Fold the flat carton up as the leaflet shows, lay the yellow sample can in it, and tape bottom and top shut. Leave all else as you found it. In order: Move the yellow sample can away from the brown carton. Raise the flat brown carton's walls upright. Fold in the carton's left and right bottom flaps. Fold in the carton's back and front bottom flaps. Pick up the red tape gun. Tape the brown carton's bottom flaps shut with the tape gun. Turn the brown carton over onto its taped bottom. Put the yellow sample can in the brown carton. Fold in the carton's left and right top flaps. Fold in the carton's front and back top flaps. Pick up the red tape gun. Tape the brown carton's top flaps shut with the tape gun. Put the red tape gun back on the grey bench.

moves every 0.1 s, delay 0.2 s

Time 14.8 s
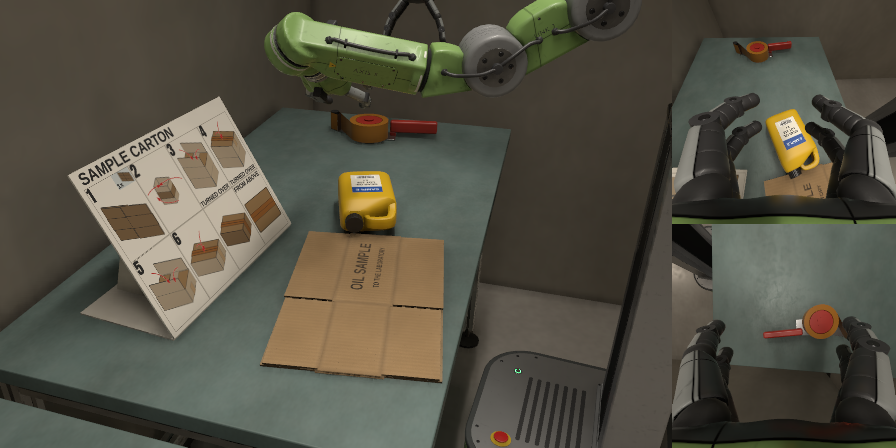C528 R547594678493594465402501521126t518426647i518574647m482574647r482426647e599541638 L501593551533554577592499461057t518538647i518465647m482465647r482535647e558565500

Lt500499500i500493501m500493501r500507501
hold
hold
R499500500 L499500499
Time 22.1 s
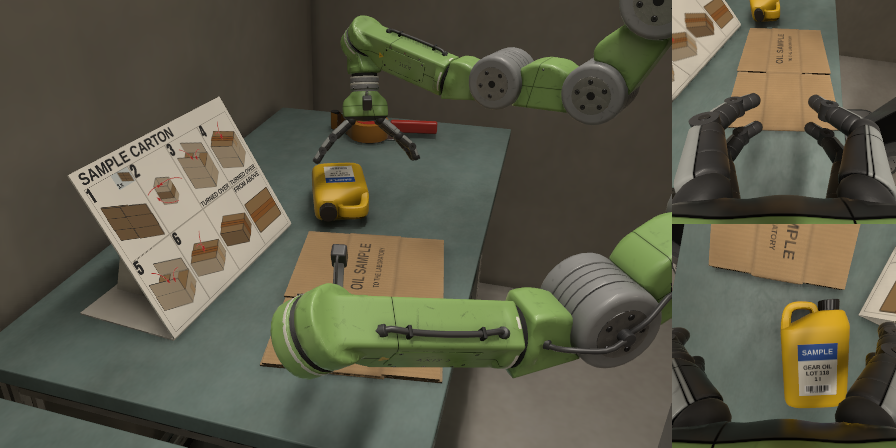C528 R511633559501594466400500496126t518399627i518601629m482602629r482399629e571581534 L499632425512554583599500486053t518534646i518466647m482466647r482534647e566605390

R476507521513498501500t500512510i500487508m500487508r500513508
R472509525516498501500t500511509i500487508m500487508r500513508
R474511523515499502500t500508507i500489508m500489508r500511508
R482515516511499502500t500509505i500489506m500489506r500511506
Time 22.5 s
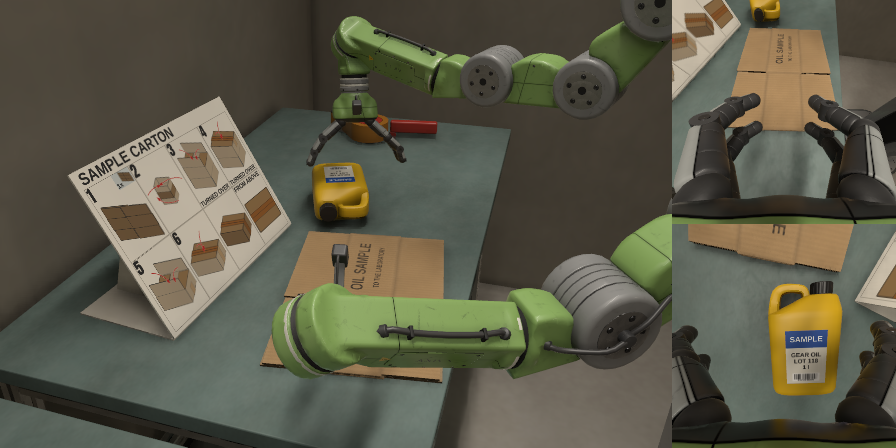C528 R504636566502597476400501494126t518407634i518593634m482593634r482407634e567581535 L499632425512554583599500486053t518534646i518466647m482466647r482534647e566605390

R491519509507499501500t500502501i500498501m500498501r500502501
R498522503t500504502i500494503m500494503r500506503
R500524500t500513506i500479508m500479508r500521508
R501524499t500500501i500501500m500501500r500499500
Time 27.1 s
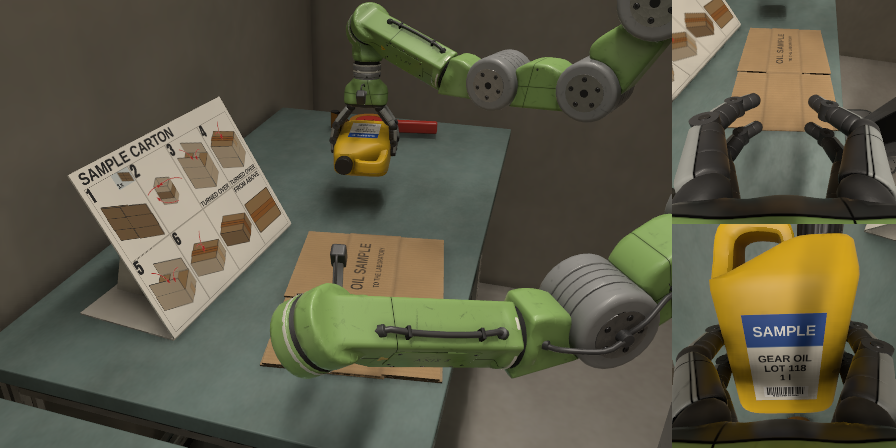C528 R513631581498599490402500520109t519438647i518564647m482564647r482439647e573583538 L498632425512554583599500486053t518534646i518466647m482466647r482534647e566605390

R555501531500527500500
R551503529500525500500
R532513518500515500500
R512525505500505499500
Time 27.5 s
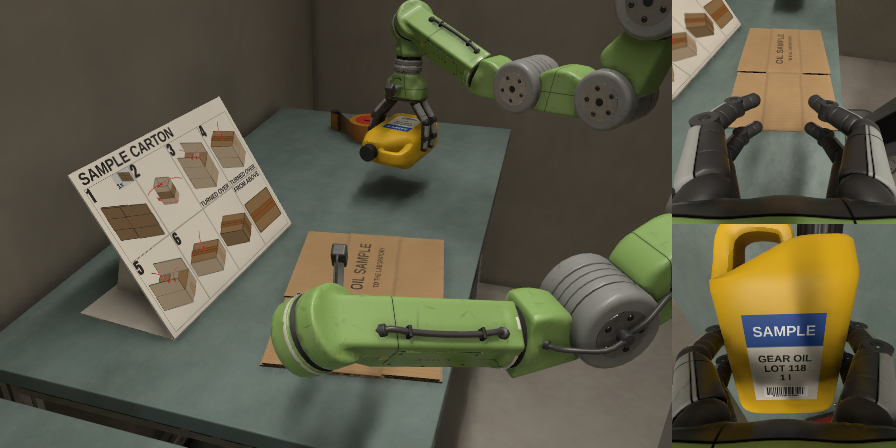C528 R535632594494599492417500555109t519438647i518564647m482564647r482439647e586586540 L499632425512554583599500486053t518534646i518466647m482466647r482534647e566605390

R501531499
R499529498
R499520498
R500512498
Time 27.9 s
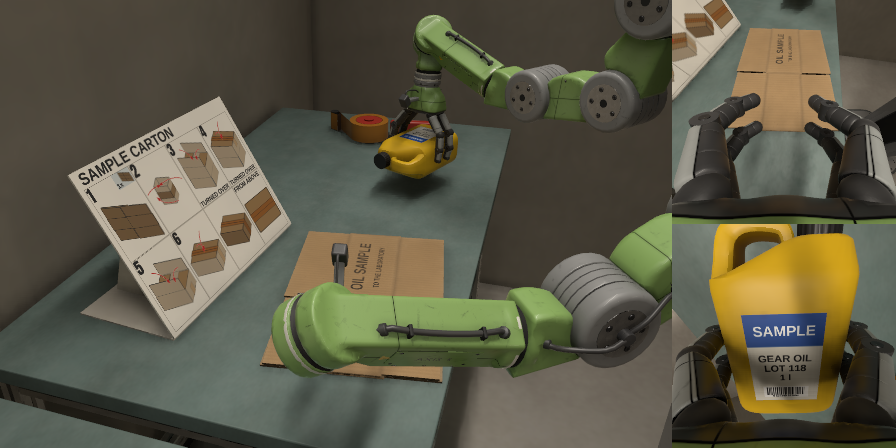C528 R543643599494599492425501566109t519438647i518564647m482564647r482439647e590591541 L499632425512554583599500486053t518534646i518466647m482466647r482534647e566605390

R501507499
R501509499t500528501i500457500m500456500r500545497
R500505499t500509501i500485502m500485502r500515501
Rt500499500i500501500m500501500r500499500e499506500 Le499499500
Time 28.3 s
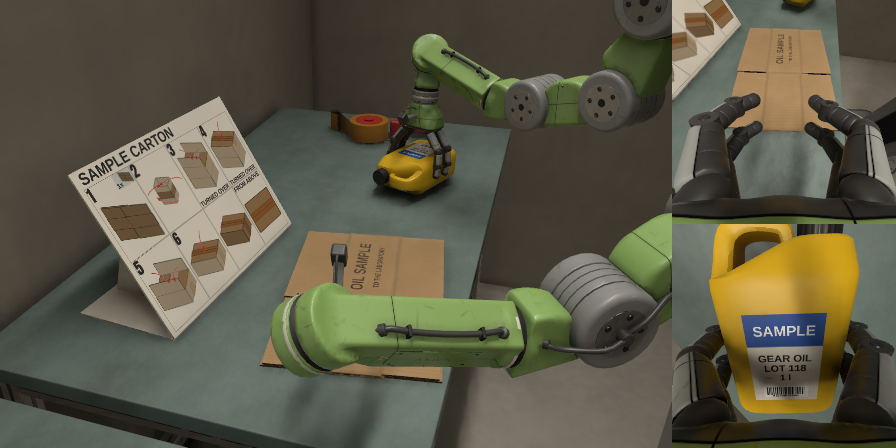C528 R543651599494599492425501566109t519438647i518564647m482564647r482439647e591595540 L499632425512554583599500486053t518534646i518466647m482466647r482534647e566605390

Rt500499500i500501500m500501500r500499500
Rt500499500i500502500m500502500r500499500
Rt500499500i500502500m500502500r500499500
Rt500494500i500505500m500505500r500495500
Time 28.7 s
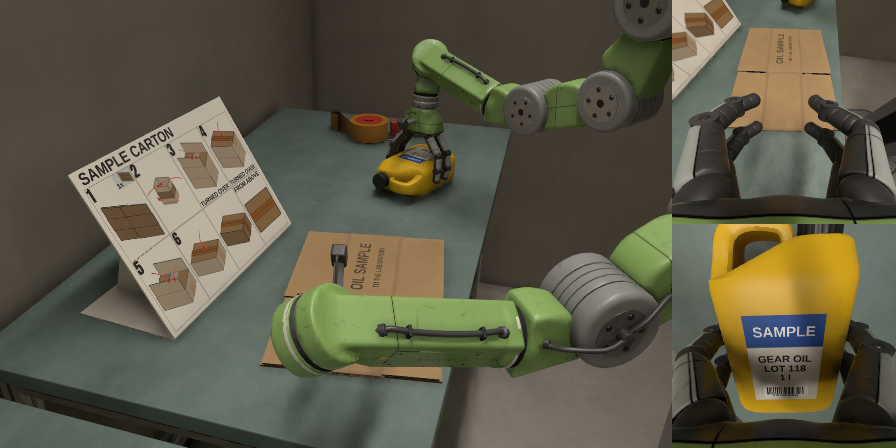C528 R543653599493599492425500566114t519436647i518566647m482566646r482436647e591597540 L498632425512554583599500486053t518534646i518466647m482466647r482534647e566605390

Rt500490499i500510498m500510498r500487499
Rt500489498i500510498m500509498r500488498
Ri500506499
Rt500496499
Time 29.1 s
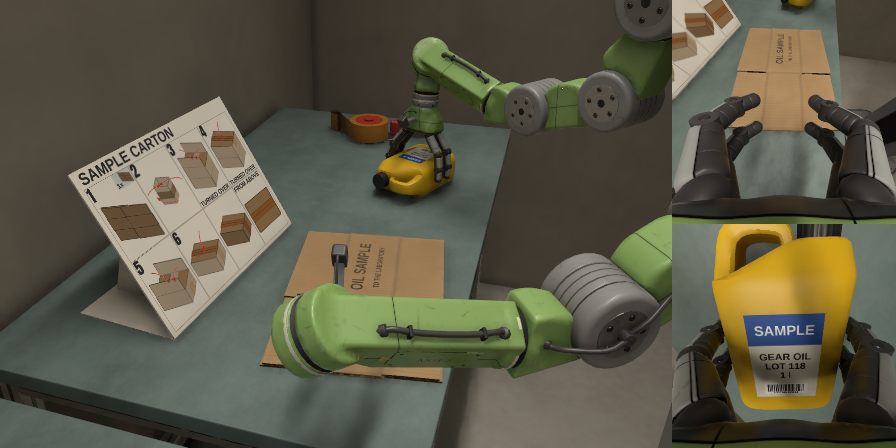C528 R543653599493599492425500566126t519430647i518572646m482572646r482430647e590597540 L499632425512554583599500486053t518534646i518466647m482466647r482534647e566605390

hold
Ri500499500
R501499499
hold
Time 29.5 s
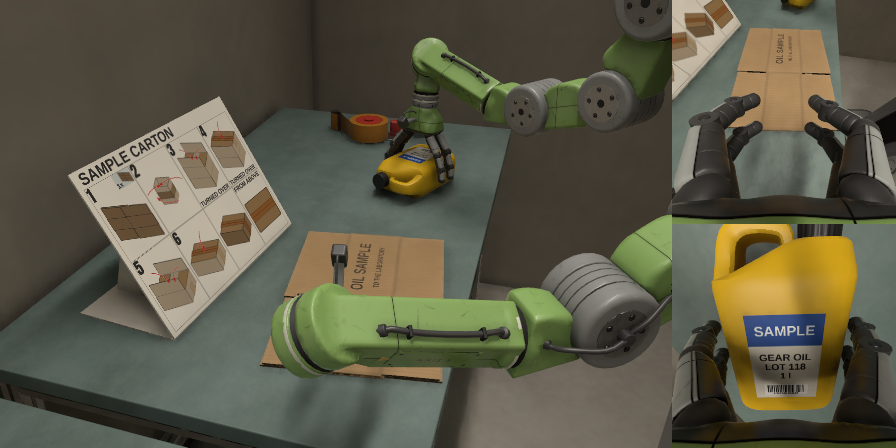C528 R543653599493599492425500566126t519422645i518577645m482577645r482422645e590597540 L499632425512554583599500486053t518534646i518466647m482466647r482534647e566605390

hold
hold
R501499499
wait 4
L502499499
L503498499
hold
hold
hold
R501477499 L501501501
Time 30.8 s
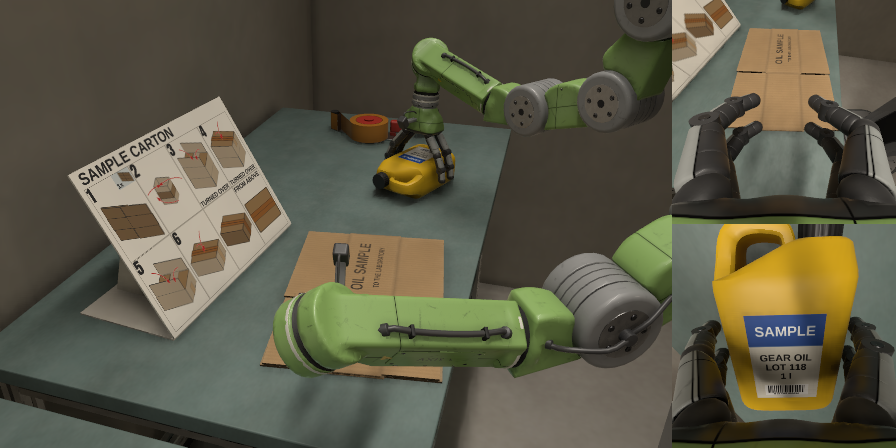C528 R543653599494599492425500566126t519422645i518577645m482577645r482422645e591597540 L499632425512554583599500486053t518534646i518466647m482466647r482534647e566605391

R500456498 L502502503
R498450494498499502500 L503501502500501500500
R496459486494497503500t500505502i500497502m500498502r500504502
R491471475489493504500t500511502i500491502m500492502r500509502 L501499499500500500500
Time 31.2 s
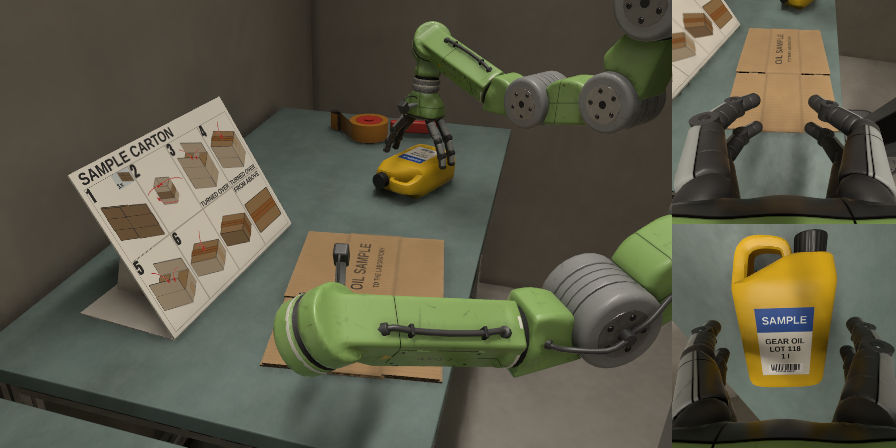C528 R543642599493599492425500566126t519422645i518577645m482578645r482422645e590594540 L499632426512554583599500485053t518534646i518466647m482466647r482534647e567605391

R485482463485490506500t500513501i500487501m500488502r500513501
R480492453481488508500i500489500m500487501r500511500e497478497 Le498500500
R477498447478486510500t500505500i500489500m500489500r500511500e495479497 Le499501500
R477501444476485511500t500507500i500488500m500489500r500512500e492486499 Le499502500
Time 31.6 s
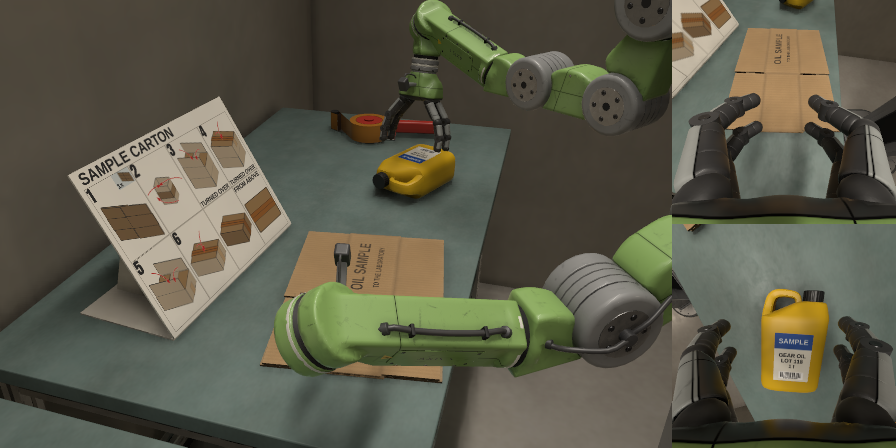C528 R538631586487596476418504557116t519434647i518566647m482568647r482433647e590584540 L500632426513554583599500485053t518534646i518466647m482466647r482534647e567605391

R477503444476485511500i500488500m500489500r500513500e490495500
R476503444476485510500t500506500i500489500m500489500r500512500e486502500
R476502444477485510500t500506500i500488500m500489500r500512500e484504500
R476503443477485511500t500507500i500488500m500489500r500512500e482510499 Le499497500
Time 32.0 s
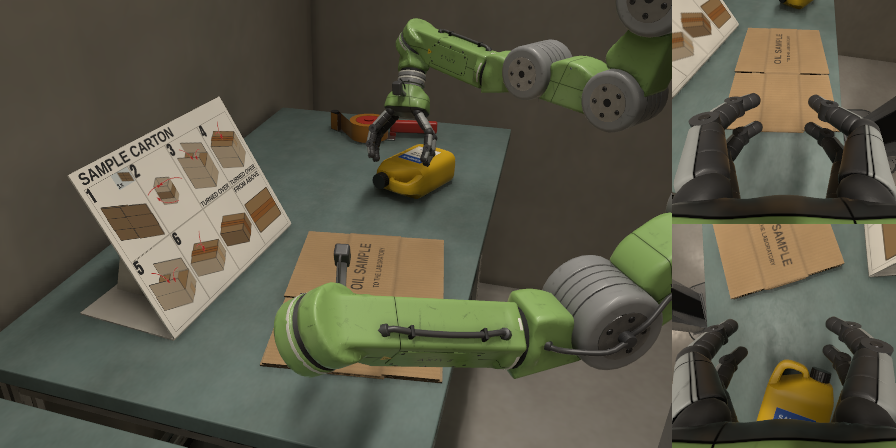C528 R527631563483580443407506537095t519442647i518553647m482555647r482447647e587579538 L500632426513554583599500485053t518534646i518466647m482466647r482534647e567606391

R477502446478487510500t500508500i500488500m500489500r500512500e480510499
R486501465485492507500t500509500i500490500m500488500r500505500
Rt500510500i500495500m500495500r500505500
R501498497t500510500i500496500m500495500r500504500
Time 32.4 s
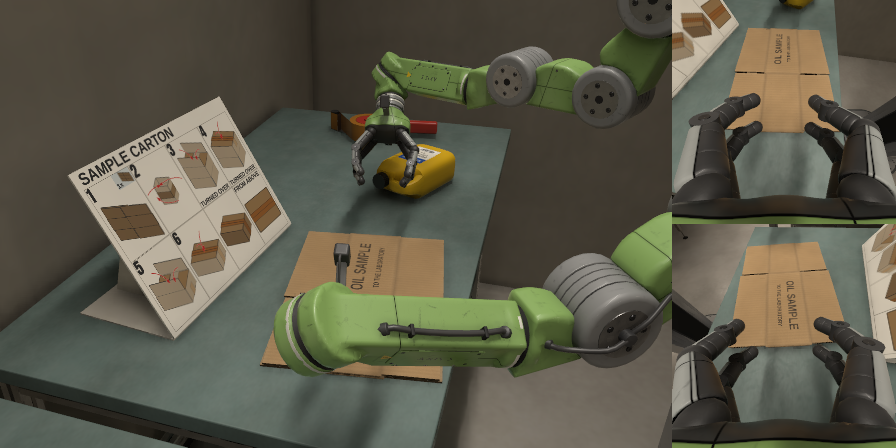C528 R517632540487557419401501516073t518450647i518540647m482542647r482461647e580582538 L499632426513554583599500485053t518534646i518466647m482466647r482534647e567605391

Rt500509500m500497500
Rt500502499i500494499m500494499r500505499 L501499500
Rt500513497i500479495m500477495r500522495
R500504499t500503500i500501500m500499500r500501500 L500504500499500500500
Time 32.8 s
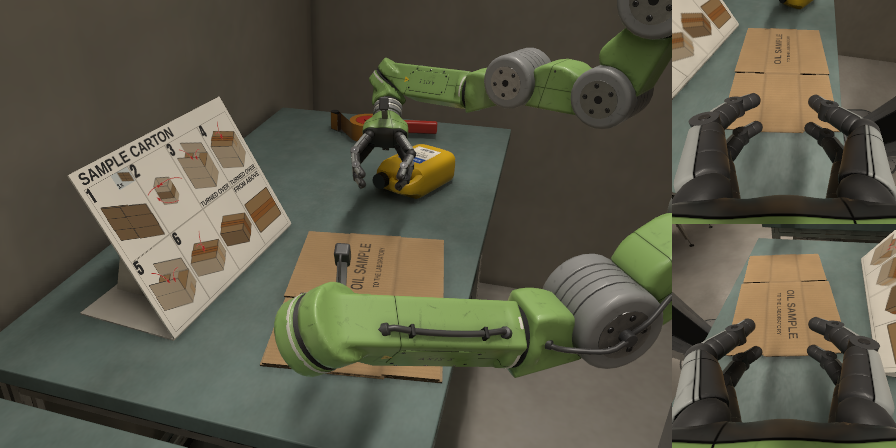C528 R517632539487555417401500515057t518462647i518535647m482536647r482465647e579582537 L500632426513554583599500485053t518534646i518466647m482466647r482534647e567605391

R500517497502499500500i500505501r500496501 L501516501497500500500
R499528495505499499500m500511502 L501527502496500501500
R499533495506500499500 L501533503495500501500
R499534495506500500500 L501534503494500501500
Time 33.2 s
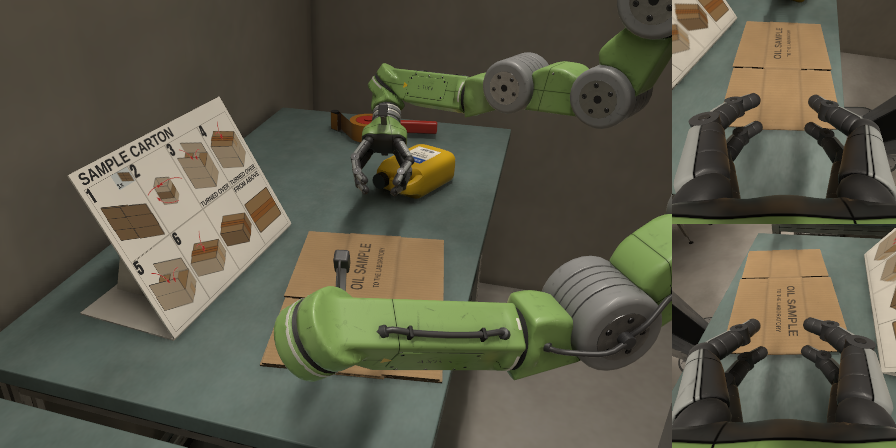C528 R516637538488556418401500514049t518466646i518532646m482531646r482469646e579584537 L499637427513557581599499485053t518534646i518466647m482466647r482534647e567606391

R500534495505500500500 L501533503494499502500
R500529495505500500500 L502529502495499502500
R500517497 L502517501
L501504500
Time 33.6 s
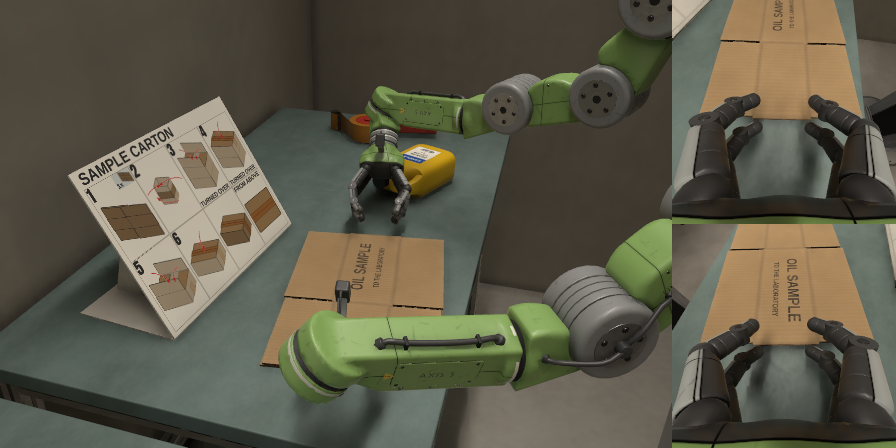C528 R516652536489562422401500514053t518465647i518534647m482534647r482466646e579594535 L499652428512563577599500485053t518534646i518466647m482466647r482534647e568610393

hold
hold
L501500500
R501502499 L501502500
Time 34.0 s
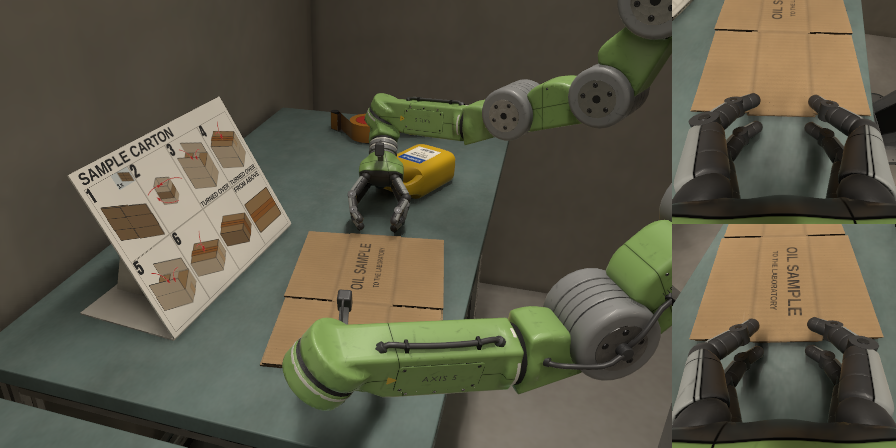C528 R515655536489564424401500514053t518465647i518534647m482534647r482466646e579596534 L499654428511564576599500485053t518534646i518466647m482466647r482534647e569612393

R501504499 L501504499
R501504499 L501505499
R501504500 L501505499
R501505500 L501504500
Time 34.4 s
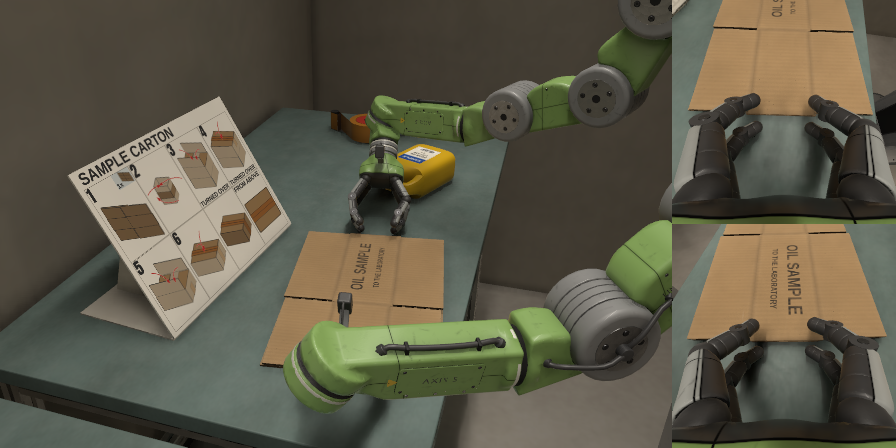C528 R515656536489564424401500514053t518465647i518534647m482534647r482466646e579597534 L500656428511564576599500485053t518534646i518466647m482466647r482534647e569612393

R501505500 L501504500
R501504499 L501505500
R502499499 L501499499
hold
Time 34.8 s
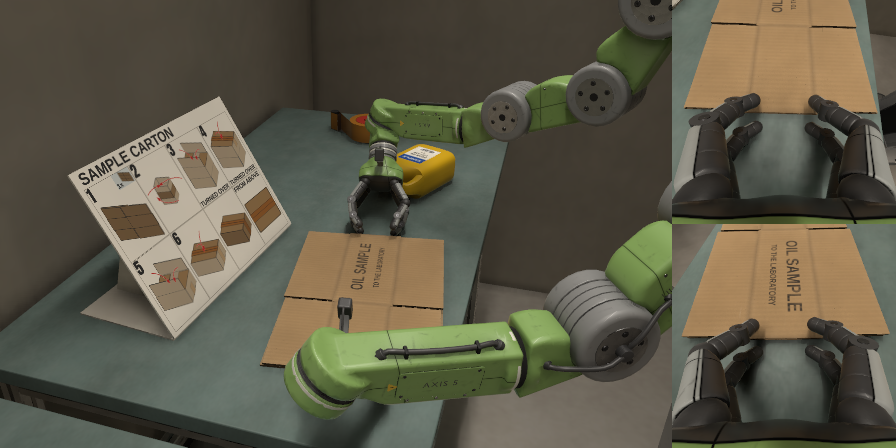C528 R515657536489564424401500514053t518465647i518534647m482534646r482465646e578597534 L500657428511564576599501486053t518534646i518466647m482466647r482535646e569612393

hold
L501499500
hold
hold
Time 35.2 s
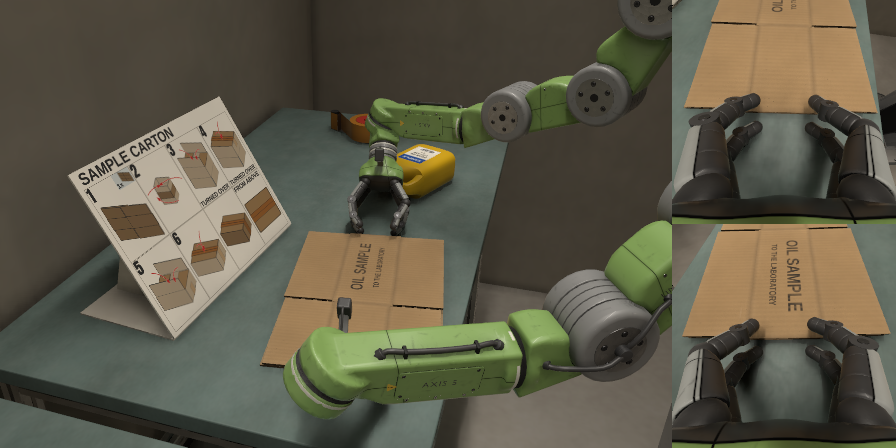C528 R515657536489564424401500514053t518465647i518534647m482534646r482465646e578597534 L499657428511564576599500486053t518534646i518466647m482466647r482535647e569612393

R501499496 L501499502
R500499493 L502499505
R500499492501501499500 L502500507
R500499492 L502500507
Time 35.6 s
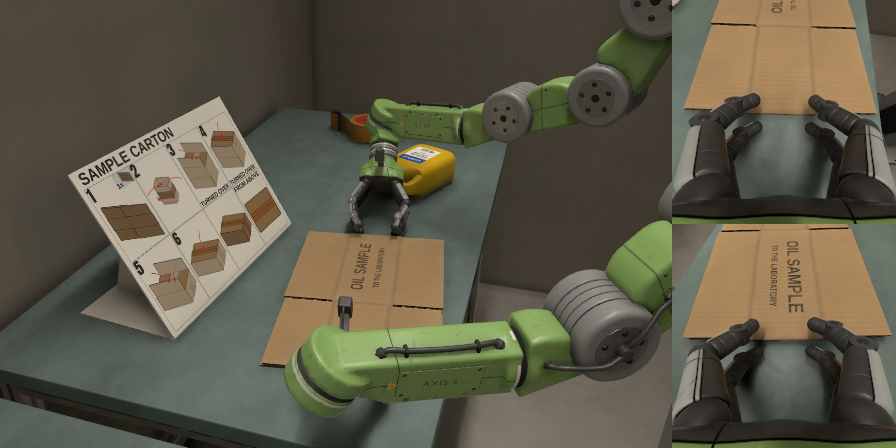C528 R516657535489564424401500514053t518465647i518534647m482534646r482466646e579597534 L500657429511564576599500485053t518534646i518466647m482466647r482535647e569612394

R501497494
R501494497 L501499501
R501490497 L501500501500500499500
R500485497
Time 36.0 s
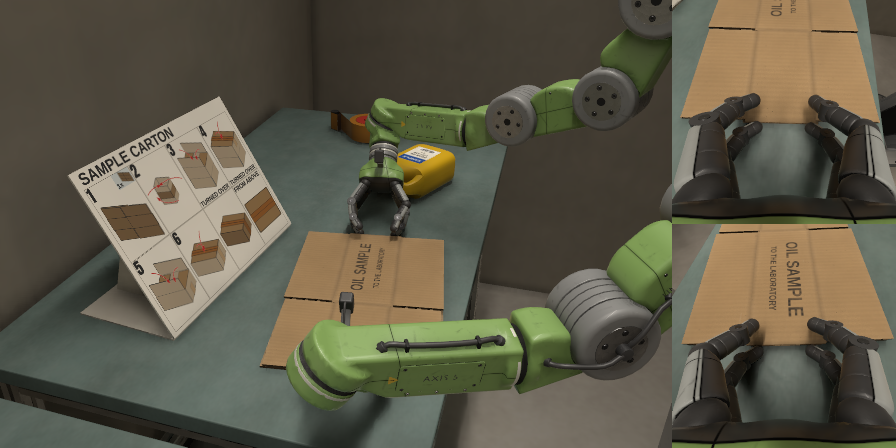C528 R515657533489565425401501515053t518465647i518534647m482534646r482466646e580598532 L500657431511564576599500485053t518534646i518466647m482466647r482535646e570613394

R500480495 L501500500503500500500
R500476493 L501500499506500499500
R499473490 L501500499508500499500
R499471487r500499501 L501501499509500499500
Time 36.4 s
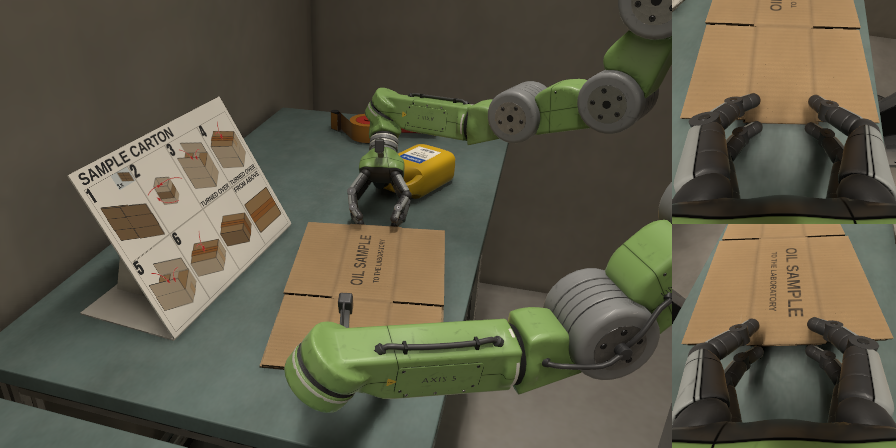C528 R515650533489565425401500515053t518465647i518534647m482534646r482466646e580596531 L500657431512563577599500485053t518534646i518466647m482466646r482535646e569612394

R498470484 L502501500510500498500
R498472481 L502501501510500498500r500500501
R498475478m500500501 L502502502510500498500m500499501
R497478475 L502502503510500499500
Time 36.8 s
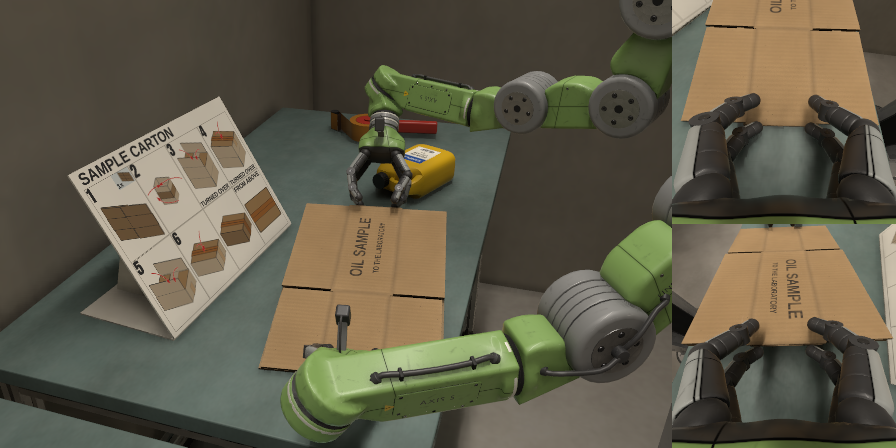C528 R515638529488566426401500515053t518465647i518534647m482535646r482466646e582591528 L500656429513553584599500485053t518534646i518466647m482466646r482534646e567611392

R497482473 L502503504509500498500m500499502r500500502
R497487472r500499502e503501488 L502503505509500498500
R497490470e503503488 L503503507508500498500
R496491468m500499502r500498503e503503488 L504504509507500498500
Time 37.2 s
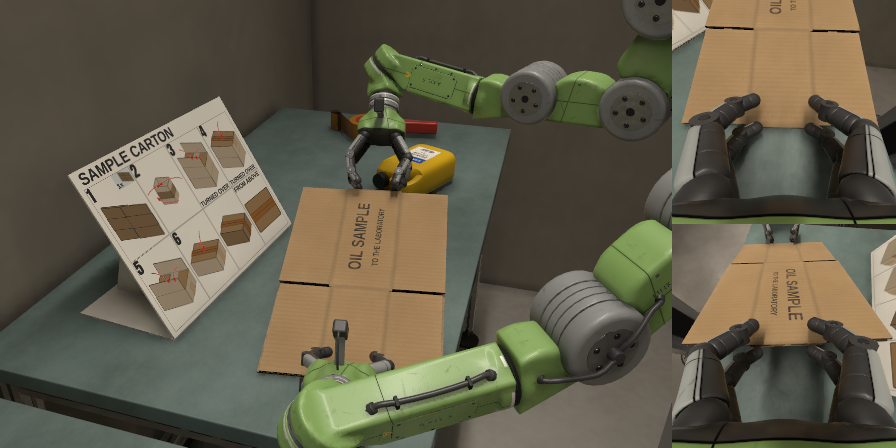C528 R514627524488567427401500516053t518465647i518534647m482535646r482466645e583585525 L499656427514544589599500485053t518534646i518466647m482466645r482534645e564610390

R496487471e503501488 L503502506505500499500m500498502r500502502
R497484473 L503499503504500500500
R498485471 L503497503504500500500
R497487468 L502496502504500499500
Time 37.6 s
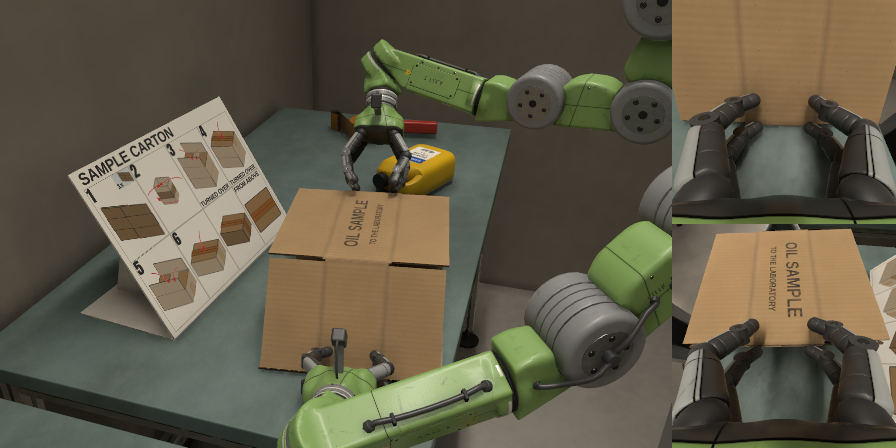C528 R512622513489566425401500515053t518465647i518534647m482533647r482465647e584586520 L499656428514537592599500485053t518534646i518466647m482466647r482533647e562610389

R497490466 L501496499504500499500m500499500
R496493466m500501500r500499500 L500496496r500502500
R496496467 L500496494503500500500m500500499r500501499
R497500472498500501500 L500494495503500500500m500501499r500500499
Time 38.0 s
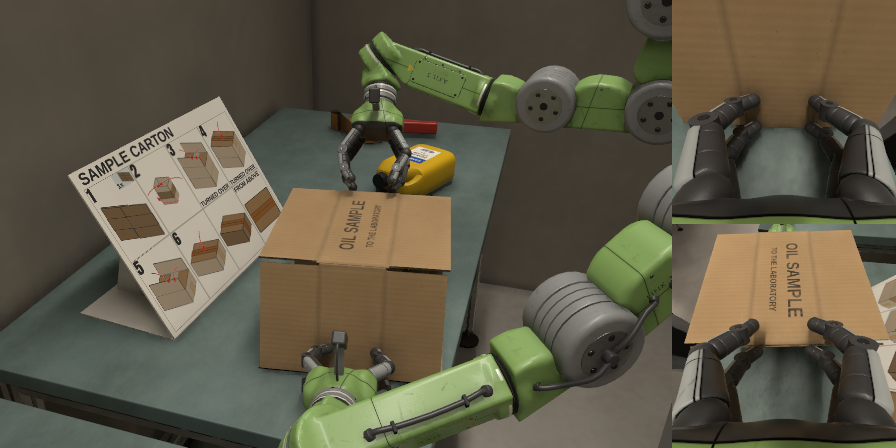C528 R510616500489565425401500515053t518465647i518534647m482534647r482465648e586585514 L500655427514533593599500485053t518534646i518466646m482465648r482535648e561609388

R499503485493500501500 L501487498504500499500r500499499
R501506498487500502500m500502500 L501478501504500499500
R502508506484500502500 L501474502505500499500
R503508507483500503500r500500499 L501474502506500499500
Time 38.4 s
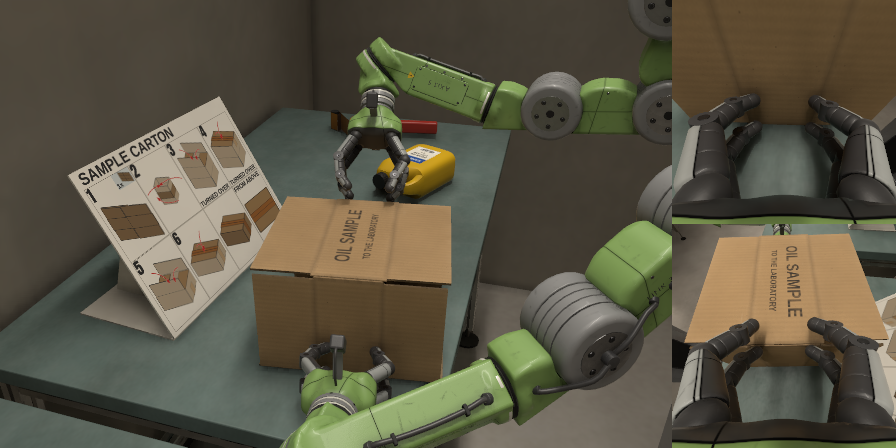C528 R509615491488561421401500515053t518465647i518534647m482534647r482465647e587587511 L499651425514528595599500485053t518534646i518466646m482465647r482535647e560608386

R502506505483500503500 L501484502506500499500i500500501
R502506504484500502500r500501499 L501494502506500500500t500500501
R501507503483500502500 L501499501506500499500
R501508502482500503500 L501500501506500499500i500499501
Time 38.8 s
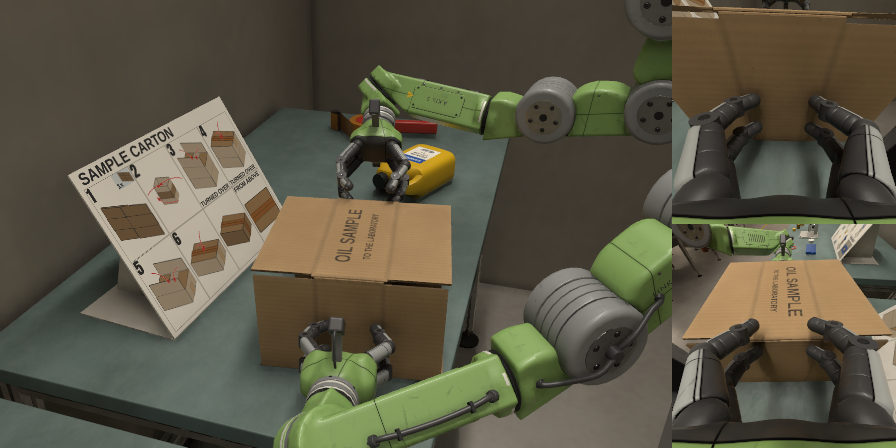C528 R509618493486539409401500515053t518465647i518534647m482535647r482465646e587590514 L499643426514521597599500485053t518534646i518466646m482466647r482534647e561607386

R502508502482500503500
R502508503482500502500 Lt500500499i500499500
R502508503482500502500m500500501e488509509
R501510502483500503500
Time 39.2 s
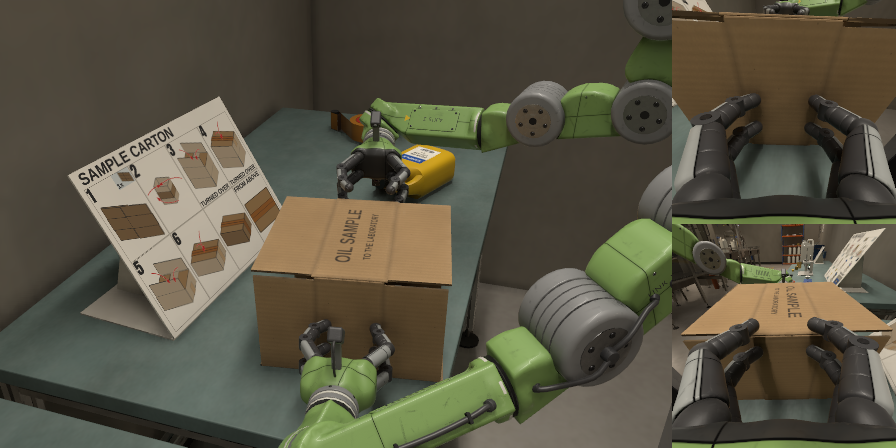C528 R509620494485515402401500515053t518465647i518534647m482535646r482465646e584592518 L499643426514514598599500486052t518534647i518466647m482466647r482534647e560606386

R501517501489500502500 Li500499500
R501524499 L501499501501501500500
R502529498 L501500502
R502529498 L502500503502501500500
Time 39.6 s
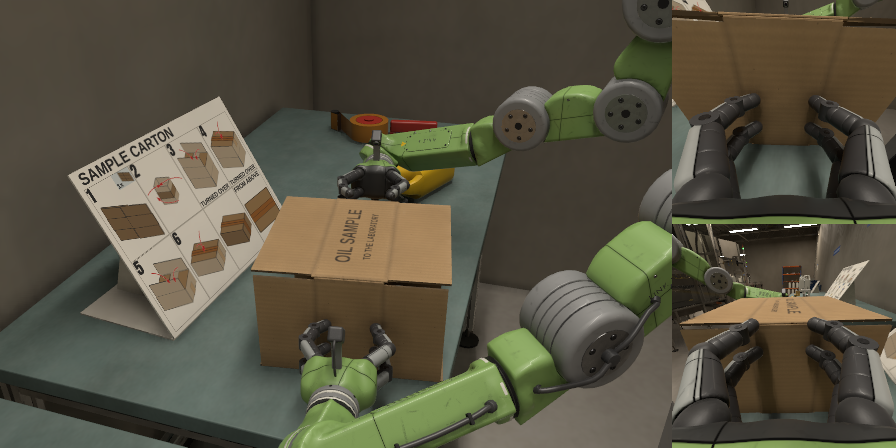C528 R509625495485494401401500515053t518465647i518534647m482535647r482465646e580596521 L499643426514514598599499486053t518534646i518466647m482466647r482534647e560607386

R501522497504499499500e497511500 L502500504503500500500e497498501
R501514495506499499500e502508496 L502500505503500500500
R501506495505500499500e503503496 Li500498501
Rm500499500e501500497 Lt500500501
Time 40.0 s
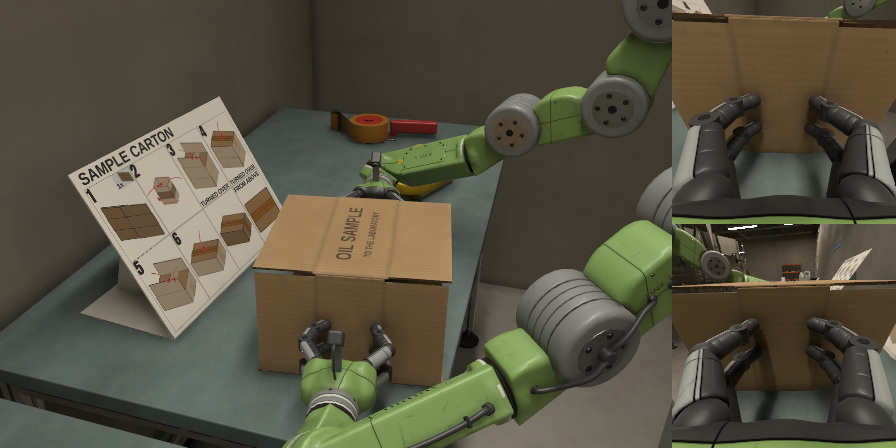C528 R509636495485497401401500515052t519465647i518533646m482535647r482466646e577600523 L499643426514510598599500486052t518535646i518466646m482466647r482534647e559607385

Ri500502501m500499499
Rt499500500
R501500496 L501498505
R501493496501499498500 L501491505499501498500
R500485496501499495500i500502501 L502483505499500495500
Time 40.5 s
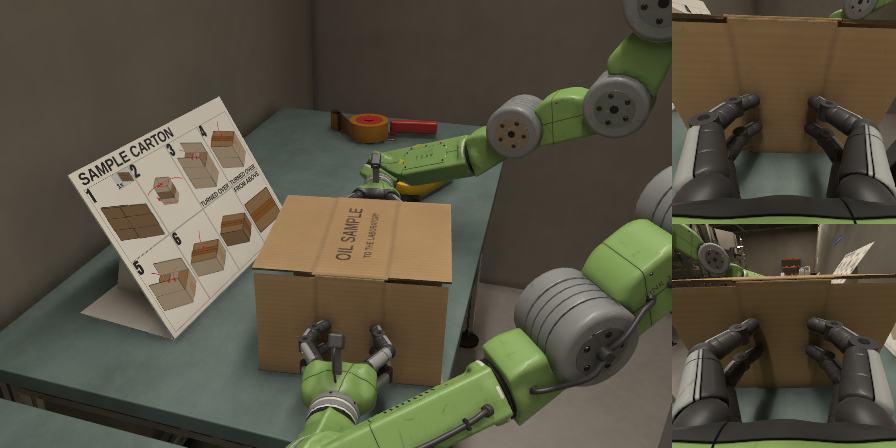C528 R509636495484499401401500516052t519465646i518533646m482534647r482466646e578600522 L499643426514509599599500486052t518534646i518465646m482466647r482534647e558606385

R499477496499499487500r500500501 L503476504499500488500
R498472496498499480500t500500501e503491495 L503472504499500480500e504495503
R497472496497499475500i500502501r500499501e503495495 L503472504499500475500e502495503
R496475496496499473500e501495496 L503474504499500472500t501501501e501498502
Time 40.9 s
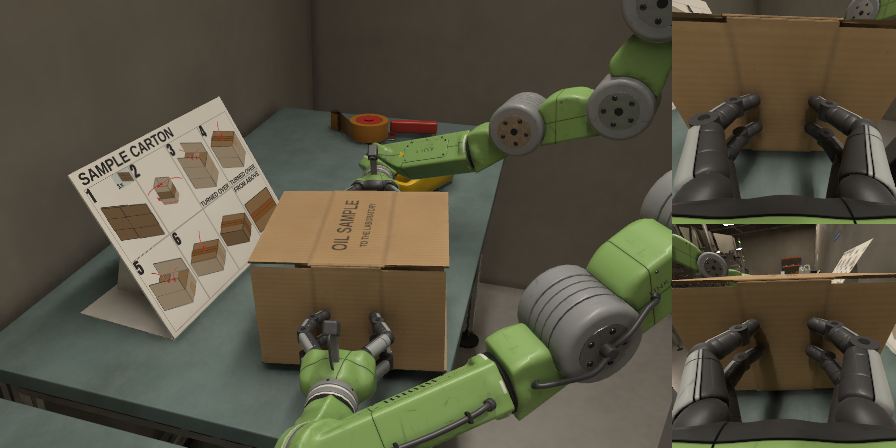C528 R509631495485500401402509515052t518466646i518534646m482534646r482466646e579598522 L499637426515509598599491486052t518534647i518466646m482466647r482534647e560605386

R496479496496500472500 L502477504498499471500i500498502
R496483496496500471500t500499500 L502480505498499471500
R497487496496499471500i500502502e497496499 L503483505498499471500
R497490496496499472500r500498501 L504487505498499471500t500502500i500498501
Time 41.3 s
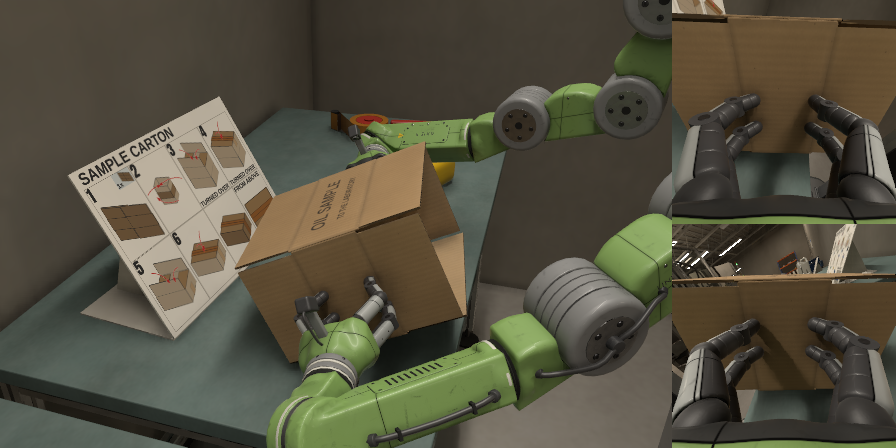C528 R507621495485500401412546514052t518466647i518535646m482534646r482466646e580595521 L500626426516504599588454487052t519534647i518466647m482466647r482534647e561603386

R497495496497499472500t500499500m500500501e497501499 L504491504497499471500
R497500495496499472500 L503495504497500471500
R498506495496499472500i500502501r500497501e495501500 L502500504497500471500
R498511495496500472500e495504500 L502505505497500472500r500501500
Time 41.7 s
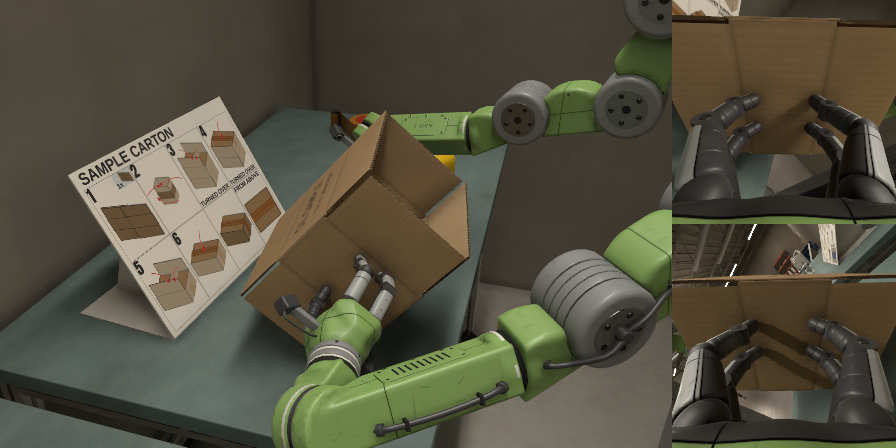C528 R505617496485500401438578510053t518465647i518535647m482534646r482467646e579593521 L500621427515501599562422492053t519534647i518466647m482466647r482534647e563601387

R499517496496500472500e494507501 L502511505497501473500
R500521495496499474500i500502500e494510501 L503515505497501474500t499500500e490492499
R500522495497500478500r500497501 L502517505497501477500r500502501
R501520495498500482500t500498500i500505500m500503500r500494501 L502516504498501482500t499503500i500495501m500497500r500505501
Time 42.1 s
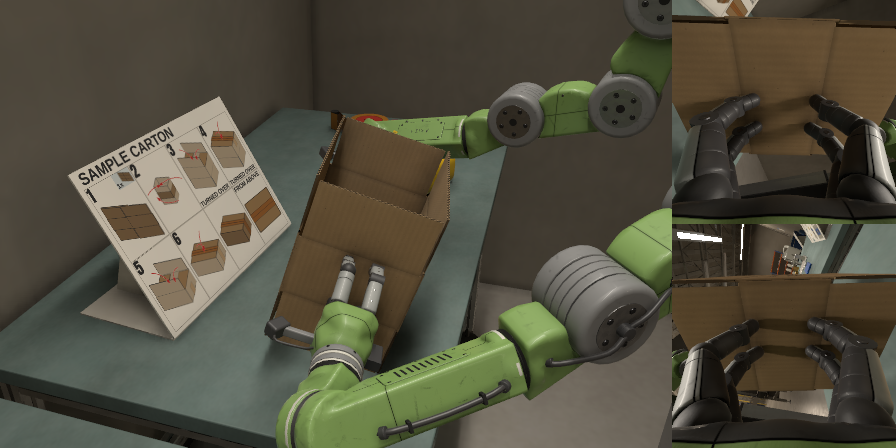C528 R504621496485500401474597504053t518465647i518534647m482534647r482466647e577595522 L500623426514500599526404497054t519535647i518465647m482465647r482533646e562600386

R501513495498500489500t500497500i500506500m500504500r500493500 L503510504499501489500r500506501
Rt500498500 Li500495500r500507501
R501498495t500496500i500510500m500508500r500488500 L503498505t501504500i500491500m500494500r500510500
R502496495t500498499i500508500r500491500 L502497505t501501500i500492500
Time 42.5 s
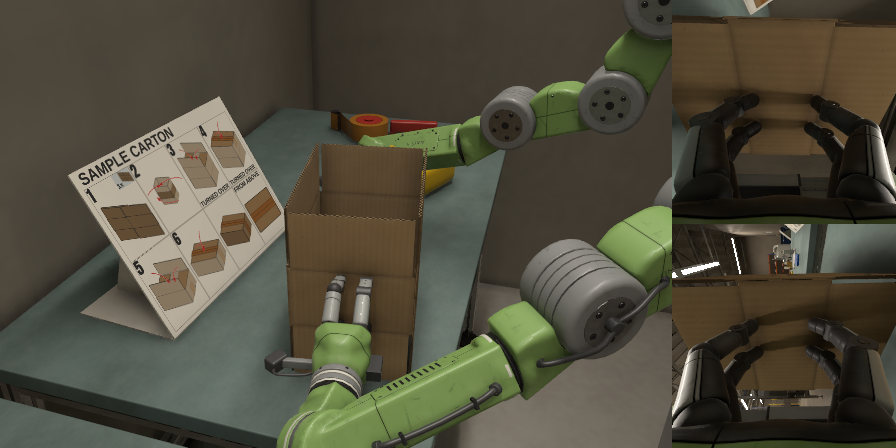C528 R504629496485500401500600500055t518464647i518535647m482535646r482466647e574596523 L500629426514500599500400500057t518537647i518465647m482464647r482534646e559597385

R501496496t500494500i500513500m500512500r500485500 L502496504t501505500i500487500m500490500r500514500
R500496496t500498500i500508501m500508501r500489501 L502496504t500502500i500490500m500493500r500510500
R500496496t500493500i500513500m500514500r500486500 L501496504t500509500i500485500m500488500r500513500
R501495496t500497500i500508500m500509500r500488500 L502496504t500505499i500490500m500493499r500509500
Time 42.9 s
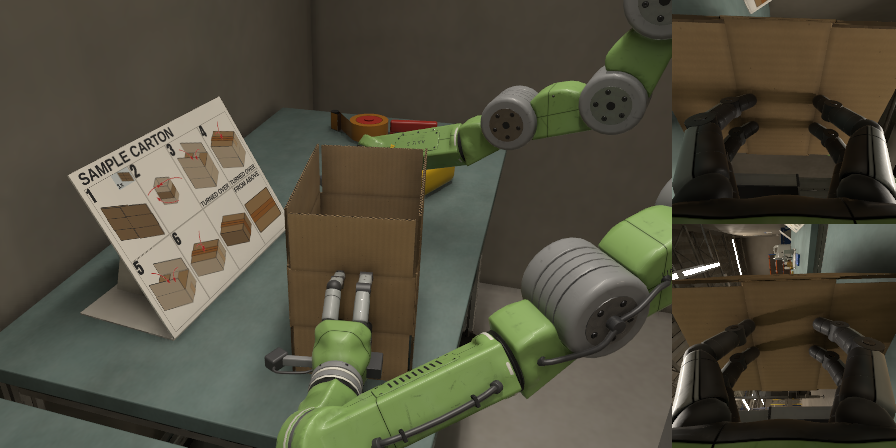C528 R504628496485500401500600500065t518460646i518541646m482539646r482460646e575596523 L501628427515500599500400500063t519539647i518461646m482460646r482539646e559597385

R501495496t500493500i500512499m500514499r500484499 L502496504t500511500i500486500m500489500r500512500
R501496496t500497500i500507500m500509500r500490500 L502497504t500504500r500508500
R501497496t500493500i500510499m500512500r500488499 L502496503t500506500i500486499r500511499
R501498496t500496500i500507499m500509500r500496500 L502497503t500502500m500499500r500507499
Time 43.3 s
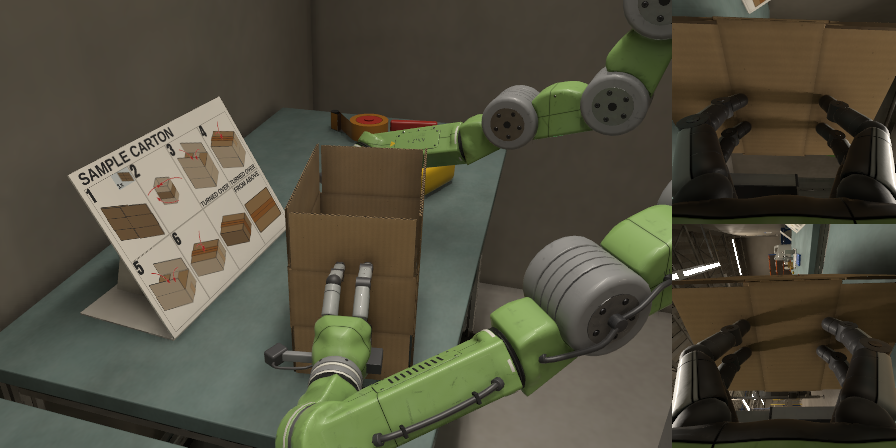C528 R504627496485500401500600500080t518455647i518551646m482549646r482449646e575596523 L500626427515500599500400501080t519547646i518451646m482450646r482550646e560596386

R501497497t500493500i500509499m500512500r500496500 L502497503t500505500i500486499m500496500r500508499
R501496497t500496500i500499501r500504501 L501496503t500503500i500499500m500498500r500501500
R501496497t500492500i500499501m500513499r500502501 L501496503t500508500i500502501m500494501r500500501
R501496497t500493500i500497501 L502496503i500506501r500497501
